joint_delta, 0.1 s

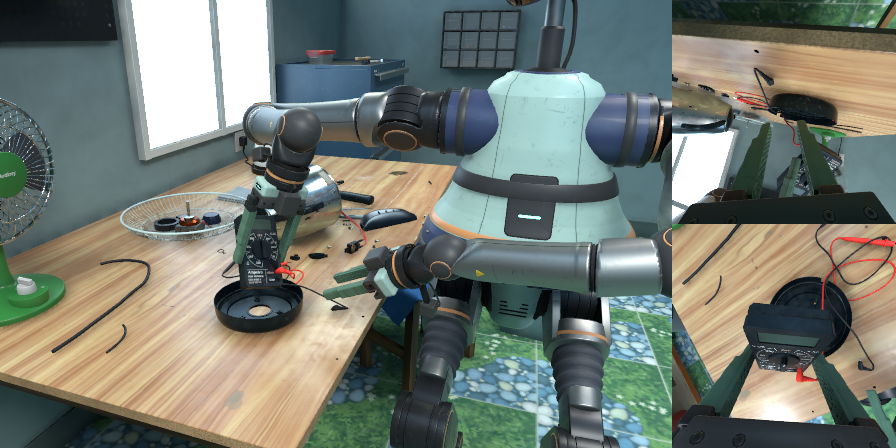R joints -45 83 50 138 73 -107 -13, 278 -422 140, 6 -32 -94, -79 57 -24, 69. L joints 67 -8 -101 88 84 -21 2, 228 -303 79, -25 -85 -47, 95 -11 -30, 33. Torso joints 120. Camera 983 -30 489, -88 -32 -34, -34 94 0

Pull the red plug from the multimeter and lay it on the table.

R500501500500501499501486 L479500542479478518620496
